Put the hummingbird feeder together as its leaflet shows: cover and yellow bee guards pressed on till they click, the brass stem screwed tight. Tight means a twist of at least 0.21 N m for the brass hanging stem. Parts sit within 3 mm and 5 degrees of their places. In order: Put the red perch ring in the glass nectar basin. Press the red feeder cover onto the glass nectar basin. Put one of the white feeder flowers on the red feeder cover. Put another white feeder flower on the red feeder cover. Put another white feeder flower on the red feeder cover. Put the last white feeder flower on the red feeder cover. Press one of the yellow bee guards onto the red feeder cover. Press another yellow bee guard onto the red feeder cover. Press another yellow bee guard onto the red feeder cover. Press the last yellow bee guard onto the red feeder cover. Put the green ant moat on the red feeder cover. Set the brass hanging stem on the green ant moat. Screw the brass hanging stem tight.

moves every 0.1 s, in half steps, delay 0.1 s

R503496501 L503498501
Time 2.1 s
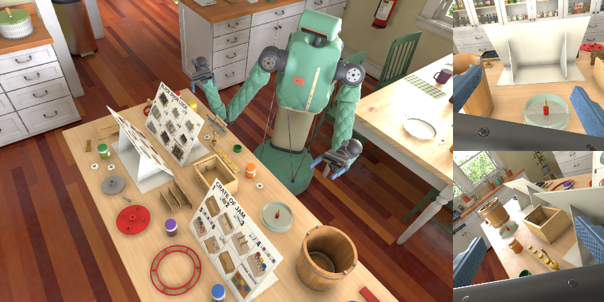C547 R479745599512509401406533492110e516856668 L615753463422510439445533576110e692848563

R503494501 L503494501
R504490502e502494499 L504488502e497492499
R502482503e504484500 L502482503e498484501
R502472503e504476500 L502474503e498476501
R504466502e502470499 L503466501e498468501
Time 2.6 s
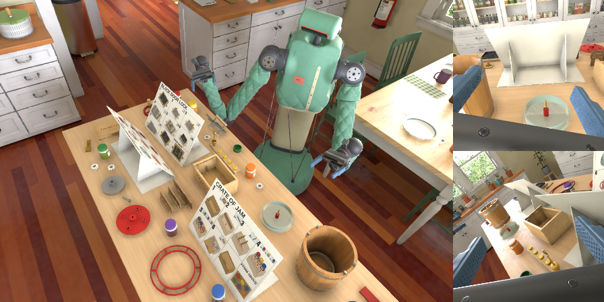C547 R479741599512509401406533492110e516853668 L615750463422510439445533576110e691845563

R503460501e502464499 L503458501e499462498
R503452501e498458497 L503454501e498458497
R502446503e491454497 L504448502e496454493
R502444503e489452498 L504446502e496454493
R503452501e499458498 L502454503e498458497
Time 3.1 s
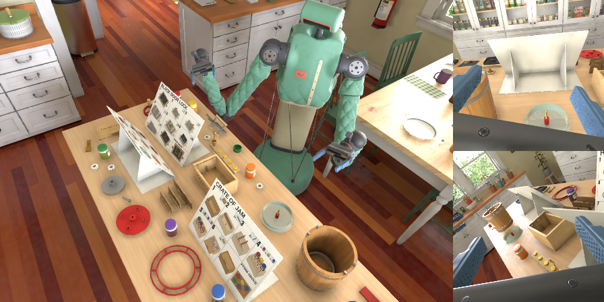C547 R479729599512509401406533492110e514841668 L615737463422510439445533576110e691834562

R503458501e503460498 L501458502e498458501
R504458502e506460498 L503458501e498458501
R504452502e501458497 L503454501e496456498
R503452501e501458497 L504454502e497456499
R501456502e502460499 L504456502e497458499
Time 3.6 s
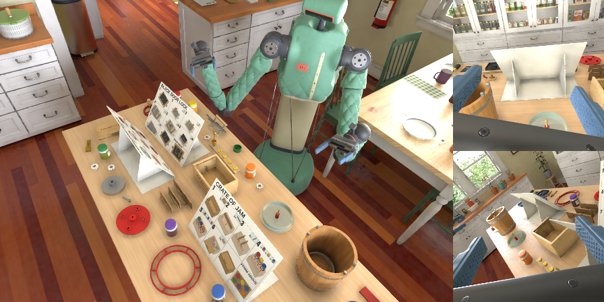C547 R479717599512509401406533492110e514829668 L615726463422510439445533576110e691822562

R502458503e503462498 L504458502e499460498
R504454502e499458498 L503454501e498456497
R504456502e502460499 L501456502e497458499
R504456502e503458498 L501456502e497458499
R504456502e501460497 L504456502e497458499
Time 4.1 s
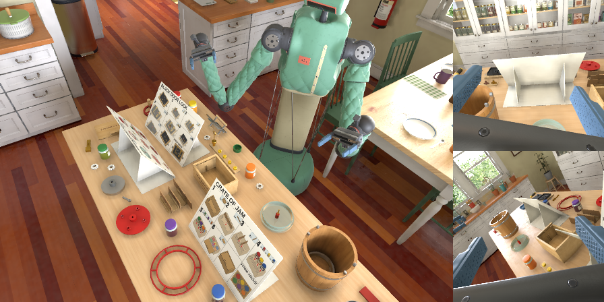C547 R479706599512509401406533492110e514818668 L615714463422510439445533576110e691811562

R503454501e499460498 L504456502e499458498
R501456502e502460499 L504458502e497458499
R502456503e501460497 L503456501e497458499
R504454502e501460497 L503454501e496458498
R504458502e503462498 L504458502e498460501
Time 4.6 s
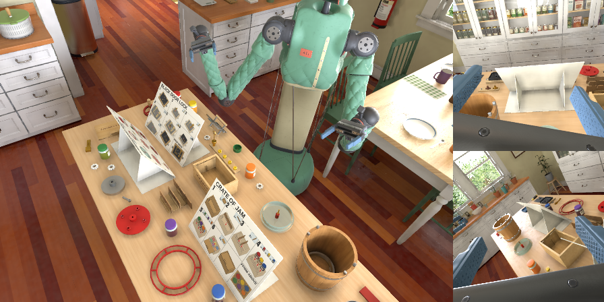C547 R479695599512509401406533492110e514807668 L615703463422510439445533576110e691800561

R504456502e502460496 L504458502e497458499
R504454502e501458497 L504454502e498456497
R503456501e502460499 L504458502e497458499
R501458502e503460498 L502458503e497458499
R502454503e501458497 L501454502e498458497
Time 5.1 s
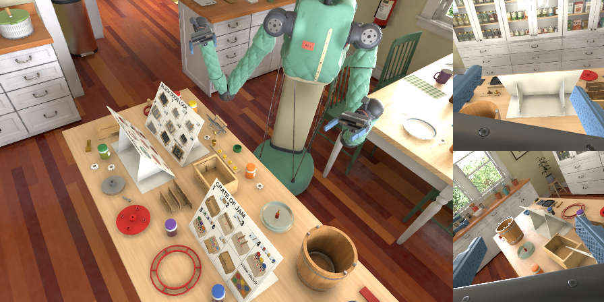C547 R479684599512509401406533492110e514796668 L615692463422510439445533577110e691789562

R504454502e501458497 L503454501e498456497
R504456502e501460497 L504458502e497458499
R504456502e501460497 L504456502e497458499
R504454502e501458497 L504456502e496456498
R504454502e501458497 L504456502e497456499
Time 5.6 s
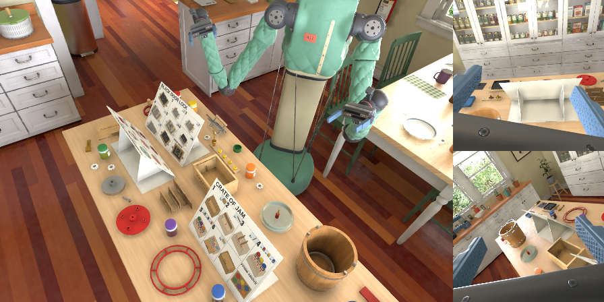C547 R479673599512509401406533492110e514785668 L615681463422510439445533576110e691777562

R504456502e503460498 L504458502e497458499
R504460502e506460498 L503458501e498458501
R502468503e513466499 L503466501e500462504
R502472503e511472498 L504474502e500470504
R504482502e505484497 L504482502e498482501
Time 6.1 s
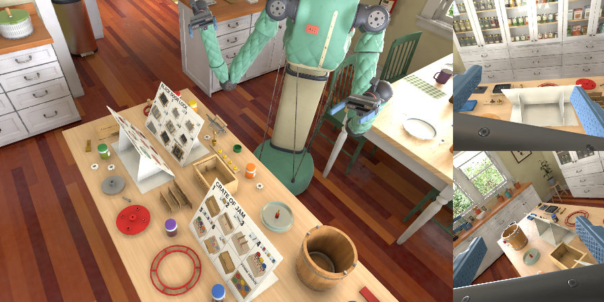C547 R479664599512509401406533492110e516775668 L615672463422510439445533577110e692767563

R503490501e500494496
R503494501
hold
hold
hold
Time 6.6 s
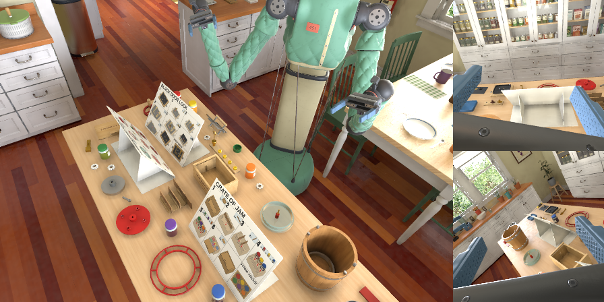C547 R479663599512509401406533492110e516774668 L615671463422510439445533577110e692767563

hold
R504494502
R506492498498498501500
R511486491494494502500e496498498
R515480486491490501500e493496500
R520472483488486500500e489494498
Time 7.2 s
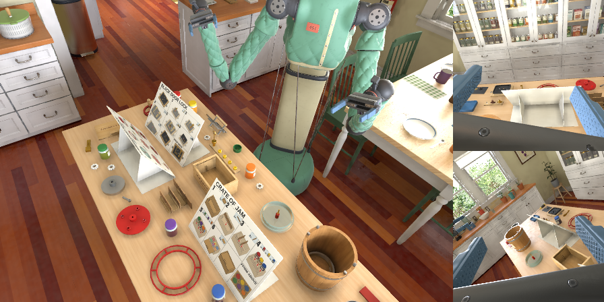C547 R480661597516506401406532487110e515774668 L615671463422510439445533576110e692767563

R524466478486482500500e488492496
R526462474483480499500e485492495
R529456472479478497500e485492495
R533452469476474496500e482490495
R534446468474472493500e480488494
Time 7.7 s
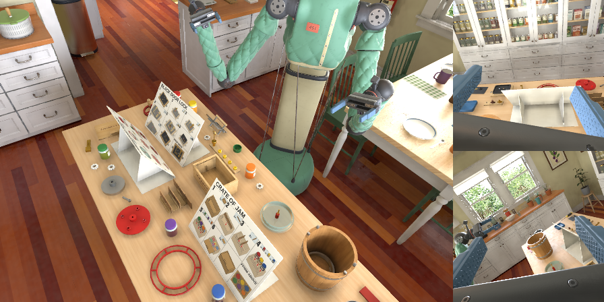C547 R487651589535489407411529464110e511771668 L615671463422510439445533576110e692767563

R533444467472472490500e478488492
R529442467471472485500e477486494
R524440468473470480500e475484495
R519440466472472475500e474482493
R509442463473474470500e474482493
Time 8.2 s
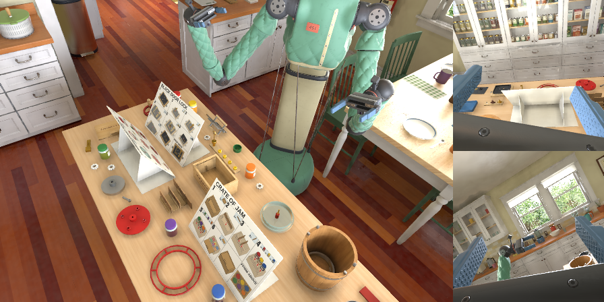C547 R493636579553461425430529435110e504767667 L615671463422510439445533576110e692767563

R498446456477476465500e471480492
R487452447481478460500e471478492
R473460436485482455500e470478491
R462472422491490453500e470478486
R454484403496498453500e468476483
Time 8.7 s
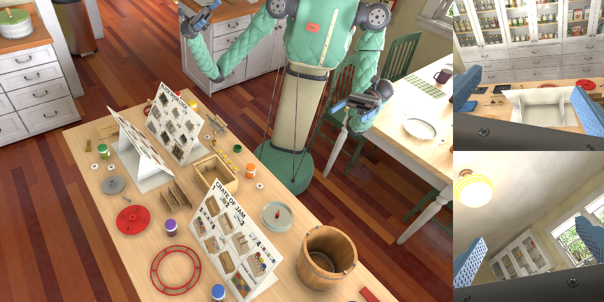C547 R487625563545431443456539419110e495761666 L615671463422510439445533576110e692767563

R449498388501506457500e466472477
R448514374508516461500e466470470
R450530363516526466500e466468465
R455544356523532473500e463464462
R458562351531536482500e461458458
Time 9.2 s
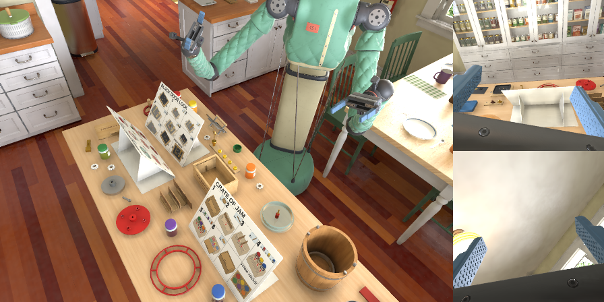C547 R472631527510427432460559430110e486752659 L615671463422510439445533576110e692767563

R467578352538538490500e463456457
R476588359547536496500e461452458
R484590372552534502500e458446458
R495596377558532508500e454438454
R504588400557526515500e456436454
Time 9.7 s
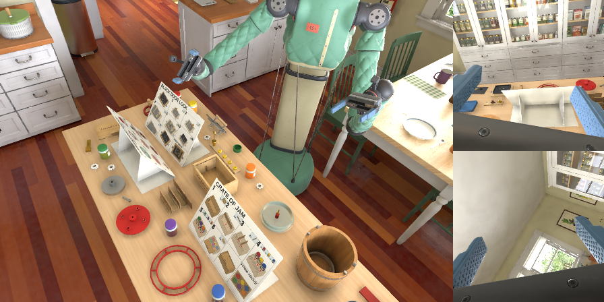C547 R466655491483460410445580475110e476741649 L615671463422510439445533576110e692767563

R511578421557520518500e457432459
R515572438558514520500e459430462
R516568454557510523500e463434464
R513566468556508524500e465436468
R510566479553504523500e469438470
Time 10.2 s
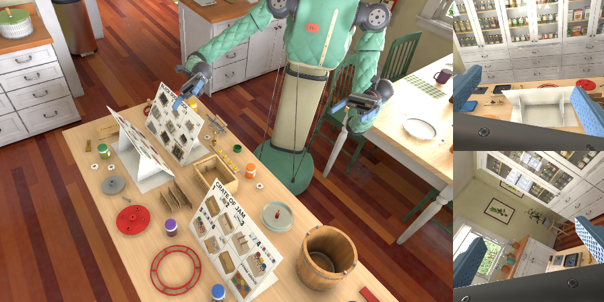C547 R468676474473504404430568523110e466724642 L615671463422510439445533576110e692767563

R508564490551502524500e473442472
R503562501550500522500e478448476
R500560507549498521500e480452477
R498554516545496518500e484456479
R499550520545494518500
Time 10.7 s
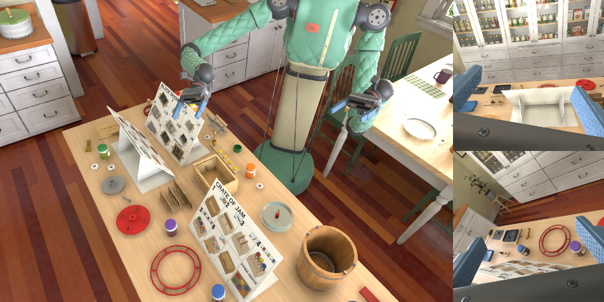C547 R468694474469541414419536547110e459710639 L615671463422510439445533576110e692767563

R496542524540494514500
R495538525536494512500
R495536525534496512500
R495526525528496510500
R496522524524496508500e496480486
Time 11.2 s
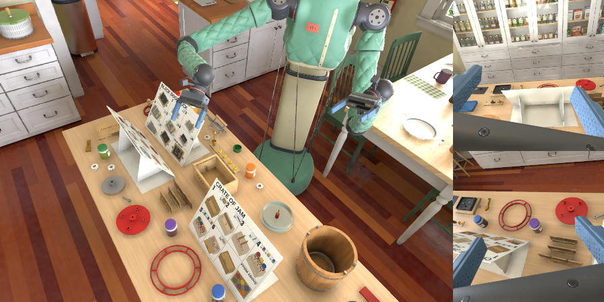C547 R465706480466563430414510550110e455702638 L615671463422510439445533576110e692767563

R497516521520496506500e497484488
R498510516515496505500e500490486
R500504512509498503500
R500502507506498501500
hold
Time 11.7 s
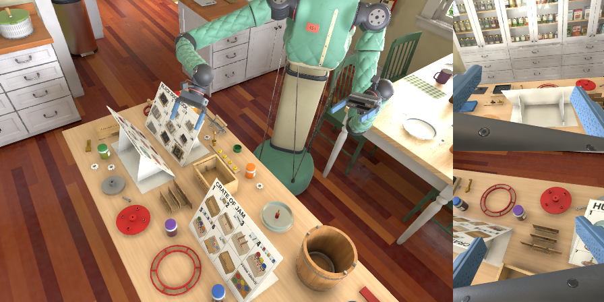C547 R464709484466570437412500548110e454698639 L615671463422510439445533576110e692767563

hold
R504494502
hold
hold
R507494503
R508492505
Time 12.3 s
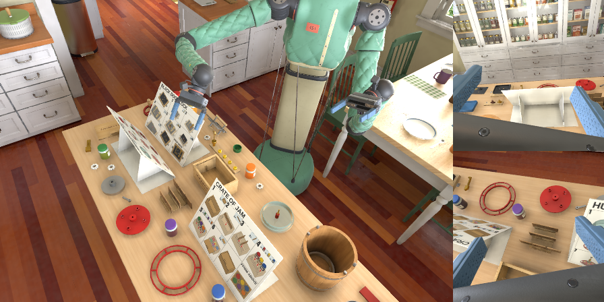C547 R464709484466570437412500548110e454698639 L615671463422510439445533576110e692767563

hold
hold
hold
hold
B502499500
B504498501
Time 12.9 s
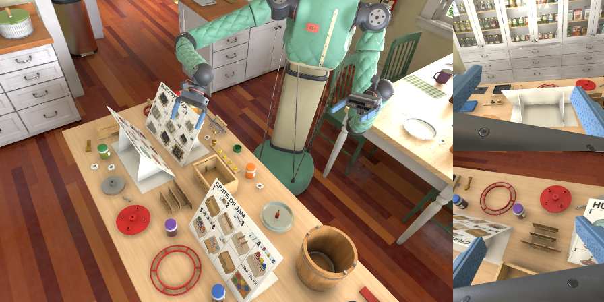C547 R465708484466570437412500548110e454698638 L615671463422510439445533576110e692767563

B507498502
B509497502
B512495502
B515494503
B517494504
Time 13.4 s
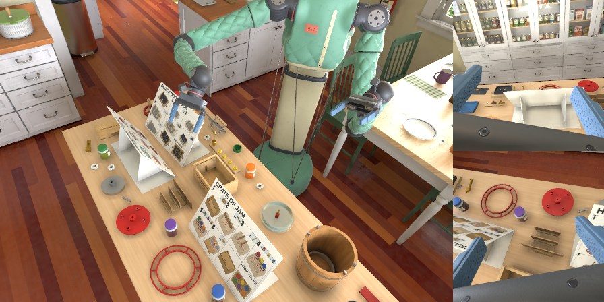C547 R463709478466570437412500547110e450698632 L613671458422510438444533576110e689767558

B519493505
R504494502 B521492505
B524491505
B525490505
B527490506
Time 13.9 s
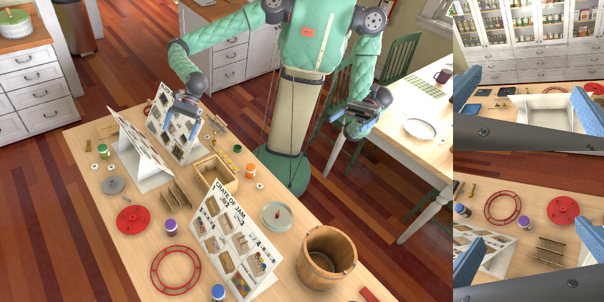C547 R459708464467570436411500546110e444698618 L609671447423510437443533575110e684767549

B529489507
B530489507
B532488507
B533488507
B534487508
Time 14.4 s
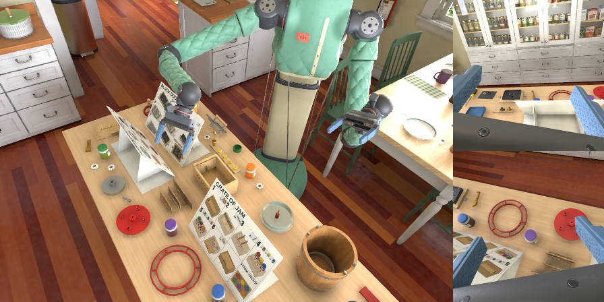C547 R454708445469570435410500543110e435698599 L605671432425510435441533573110e676767536

B534487508
B535487508
B535487507
B535487507
B535487508
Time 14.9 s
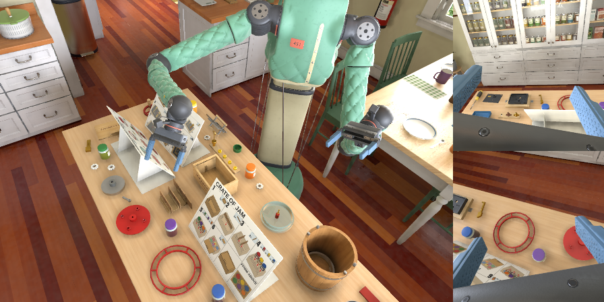C547 R448709424471570435409500541110e425698577 L600671415427510433438533572110e668767521

B535487508
B535487508
B533488507
B532488507
B531488507
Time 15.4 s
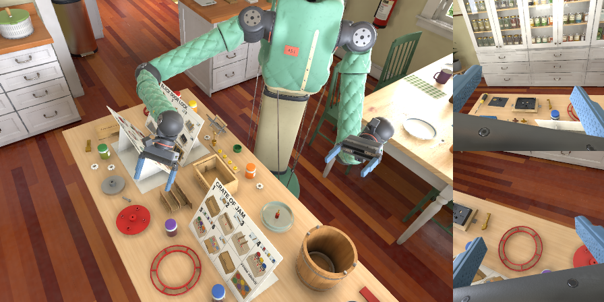C547 R444709402473570434408500538110e416698555 L596671398429510431436533570110e661767506

B529489507
B528489506
B527490506
B525491506
B523491505
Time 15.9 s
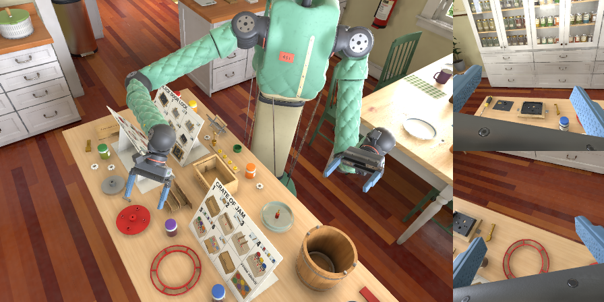C547 R441709385475570433407500536110e409698537 L593671384430510429435533568110e656767494

B521492505
B519493504
B516494503
B514495503
B512496503
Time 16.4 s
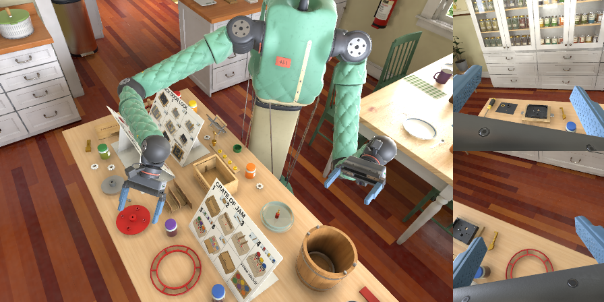C547 R439709374476570433406500534110e405698525 L591671375432510428434533567110e652767486

B509496502
B506497502
hold
hold
hold
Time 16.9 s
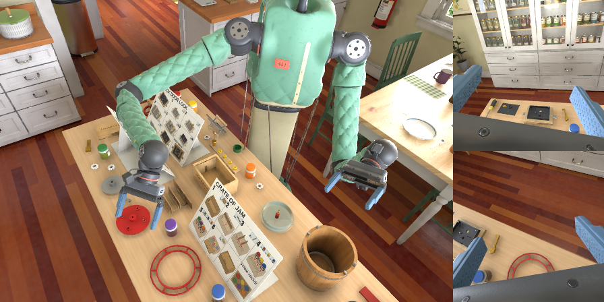C547 R439709370476570433406500534110e404698521 L590671372432510427433533567110e651767483

hold
hold
hold
R508500502506504498500
R519504504511508495500
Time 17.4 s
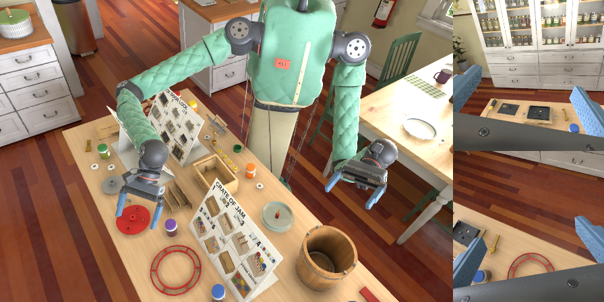C547 R439709370476571434406500535110e405698520 L590671372432510427433533567110e651767483

R537510505515512493500
R549516506519518493500
R564528507522526490500
R573538506520530490486
R580550503513532494500
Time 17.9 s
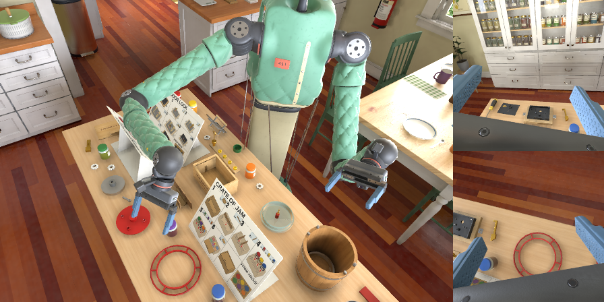C547 R453716371471583452415501552110e414703507 L591671372432510427433533567110e651767483

R582560502506532498471
R578570500498530501500
R572576497493528507486
R564580497487522513500
R558584494485516517486
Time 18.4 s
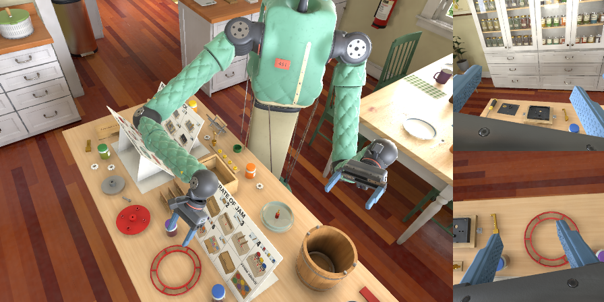C547 R472736370457580459432500573067e428715496 L590671372432510427433533567110e651767483

R551590494485510517500
R542592492485506517487
R531594492485502517500
R528600492486496516486
R521602491490492511500
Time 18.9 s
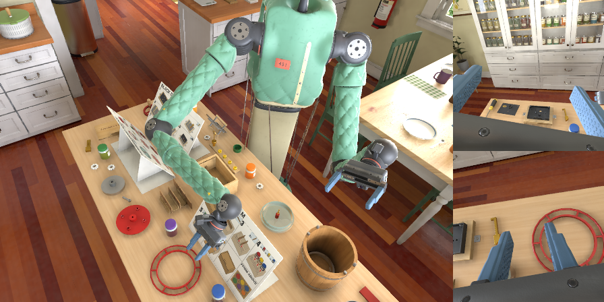C547 R482763367443567451435500576026e438727495 L591671372432510427433533567110e651767483

R516600492494488506492
R510598493498484501500
R506594494501482497500
R501586494506480494500
R500578496511480491500
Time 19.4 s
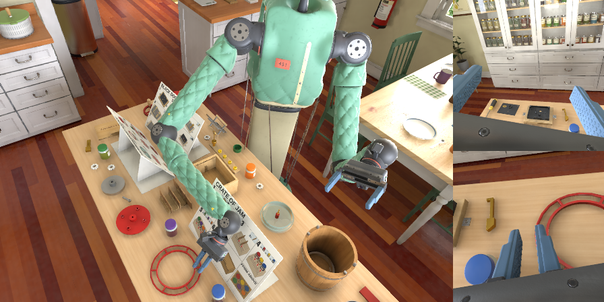C547 R484790365450566444425500566018e441734499 L591671373432510427433533567110e651767483

R496560498511482491500
R497550499511484491500
R497540499511488491500
R500532500512490492500
R499524503508492495500
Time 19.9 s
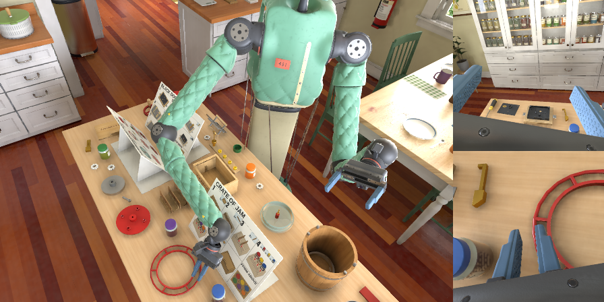C547 R483804364463575446417500556018e440735500 L590671373432510427433533567110e651767483

R501516502507492496500
R499514503507494496500
R501510502505496497500
R501504502
hold
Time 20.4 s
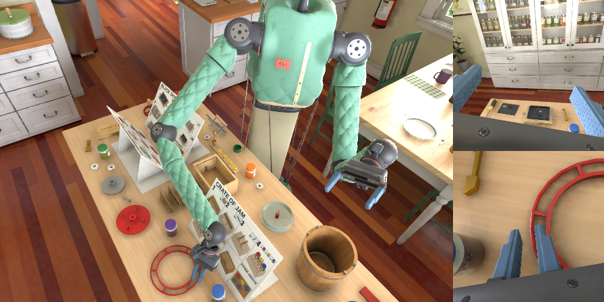C547 R483808364468579448414500552018e440734500 L590671372432510427433533567110e651767483

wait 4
R501498502
hold
R501498502
hold
hold
R499506498500504500500
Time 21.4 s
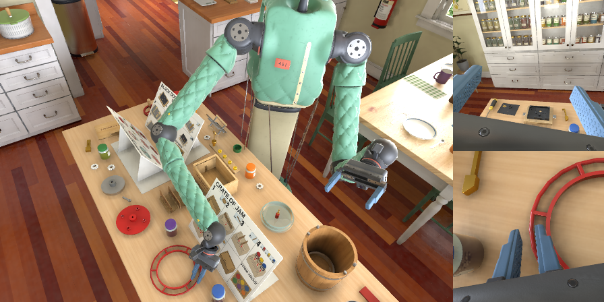C547 R483808363468579448414500552018e440734500 L590671372432510427433533567110e651767483

R497518495500506500500
R498526494
R501528497500502500500
R503522501
R502516503
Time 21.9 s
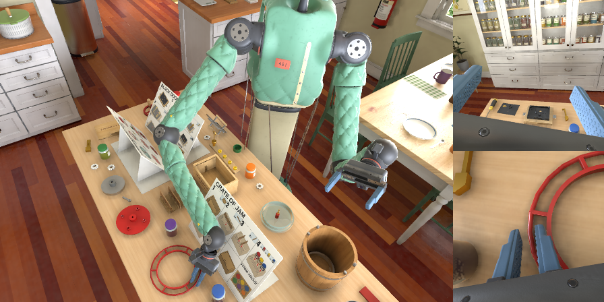C547 R482815362467579449416500554018e444737499 L591671372432510427433533567110e651767483

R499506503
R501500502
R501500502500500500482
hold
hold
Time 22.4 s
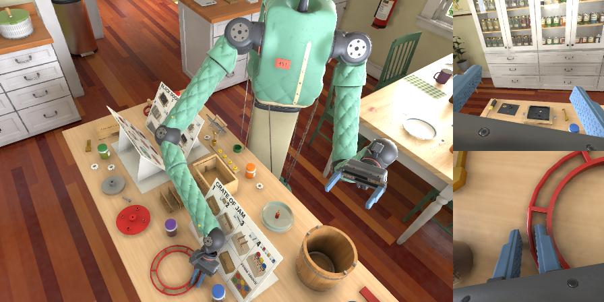C547 R482816362467579449416500554008e444737499 L591671373432510427433533567110e651767483

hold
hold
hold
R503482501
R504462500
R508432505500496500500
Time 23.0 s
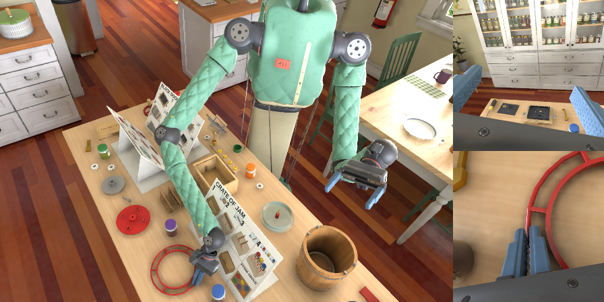C547 R482813362467579449416500554005e443736499 L591671372432510427433533567110e651767483

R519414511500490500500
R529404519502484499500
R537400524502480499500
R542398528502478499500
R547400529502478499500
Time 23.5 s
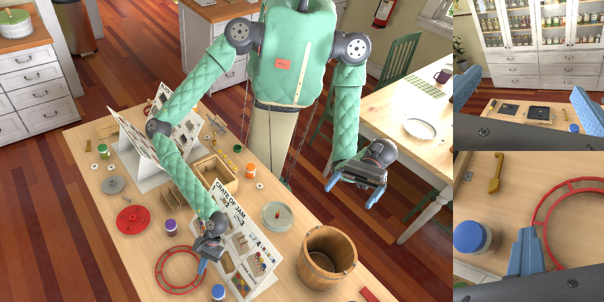C547 R490789367475580445409500541000e433727502 L590671373432510427433533567110e651767483

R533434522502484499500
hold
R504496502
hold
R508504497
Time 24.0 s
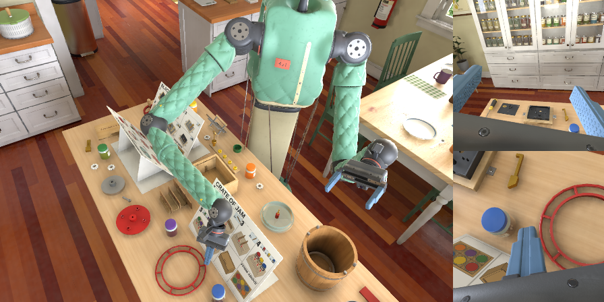C547 R494781369480580444406501535000e430724502 L590671372432510427433533567110e651767483

R517516489500504500510
R519536481498504501500
R514556477495500503512
R501566483
R486566490500502500500
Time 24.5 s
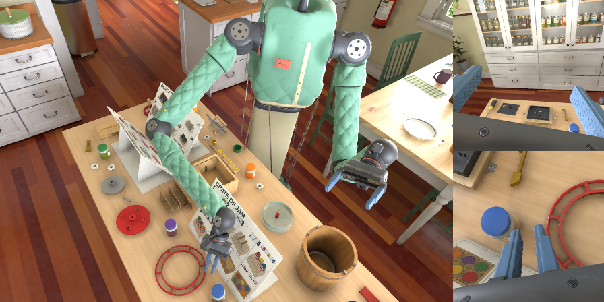C547 R496793365478579443407500536016e437730499 L591671372432510427433533567110e651767483

R477554498502506499500
R476546504506508498500
R480536506508508497500
R483526504505510497503
R489520505505508497500
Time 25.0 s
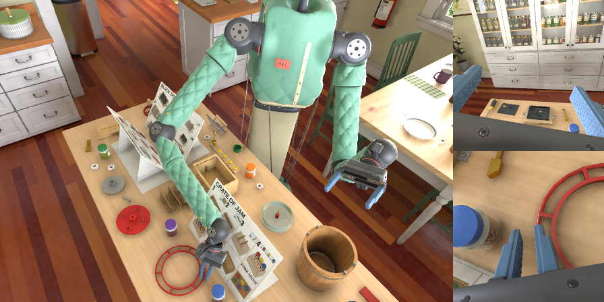C547 R490806364476582448410500543016e440733499 L590671373432510427433533567110e651767483

R495512503504506500500
R497504502
hold
R499496503500500500500
hold
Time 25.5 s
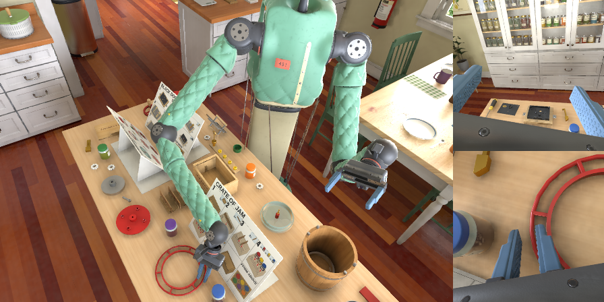C547 R489808365475583451411500545019e440733499 L591671372432510427433533567110e651767483

hold
hold
R501508502
R501520502
R503528501
R503526501
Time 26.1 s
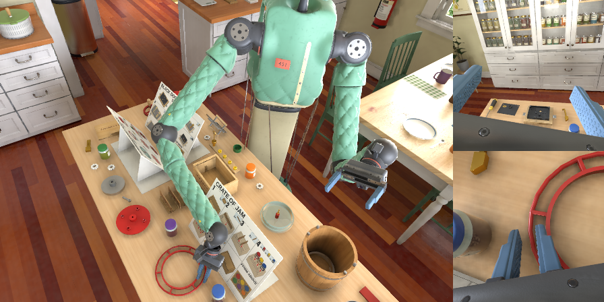C547 R489812365475583451411500545019e442735499 L591671372432510427433533567110e651767483

R502524503
R502516503
R502508503
hold
hold
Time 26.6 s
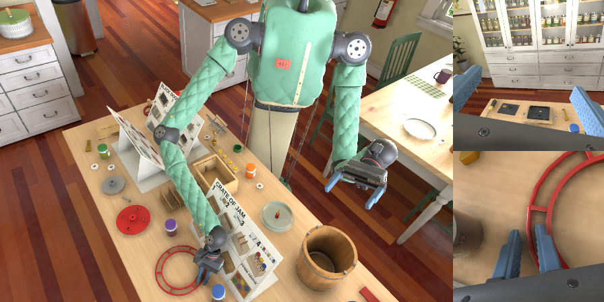C547 R488817365475583451411500545019e443736499 L591671373432510427433533567110e651767483

R504498502500502500481
hold
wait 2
R501498502
hold
hold
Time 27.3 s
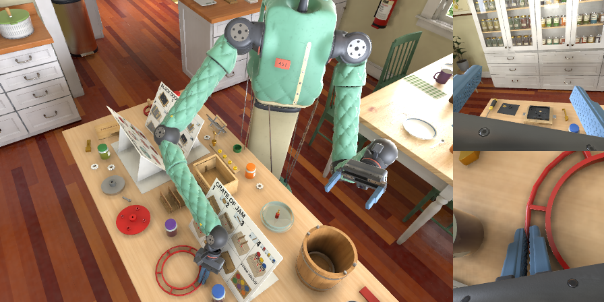C547 R489817365475583451411500546005e443736499 L591671373432510427433533567110e651767483

R501488502
R501476502
R500464500
R503462501
R504466502
R501474502
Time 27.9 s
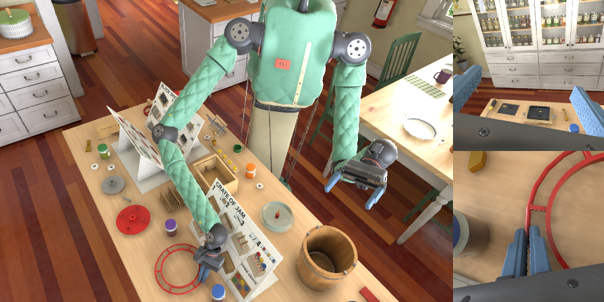C547 R489810365475583451411500546005e441734499 L590671372432510427433533567110e651767483

hold
R501492502
hold
hold
R502478503500498500500
R505456504
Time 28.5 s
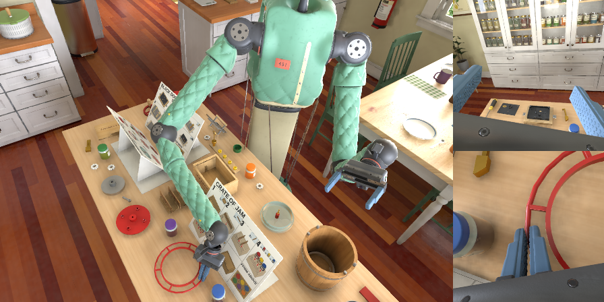C547 R489808365475583451411500546005e440733499 L590671372432510427433533567110e651767483

R513432509502496499500
R525416517503490501500
R532406524503486501500
R540404529502486499500
R547406532502484499500
